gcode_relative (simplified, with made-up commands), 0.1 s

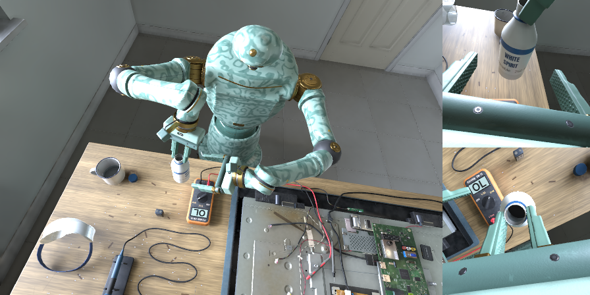R 570 -196 247, 31 -11 -94, -27 -96 2, 28. L 587 -124 198, -15 -91 -38, -99 16 -1, 101. Camera 894 -74 878, -51 0 -86, -13 99 8

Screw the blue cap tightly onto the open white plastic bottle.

T1 G91 G1 X0.0 Y0.0 Z0.0 A0.0 B0.0 C0.0 S22.6
T2 G91 G1 X-2.3 Y-14.3 Z-8.0 A0.0 B0.0 C0.0 S91.6
